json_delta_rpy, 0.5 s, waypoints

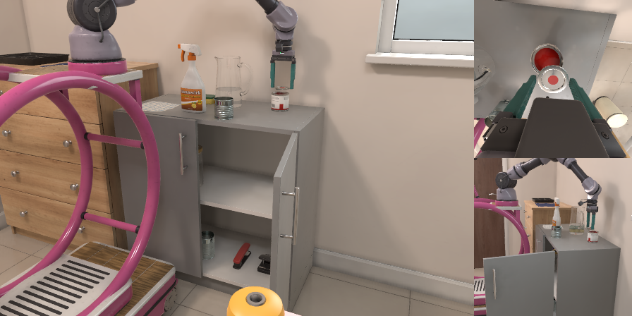R 747 -552 909, 0 0 -100, 0 -100 0, 69. Camera -766 -1034 1172, 86 39 -34, 41 -91 0

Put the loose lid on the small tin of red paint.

{"arm": {"position": {"x": 29.1, "y": 15.4, "z": -6.8}, "rotation": {"roll": 0.0, "pitch": -0.2, "yaw": 0.1}, "grip": 0.74}}
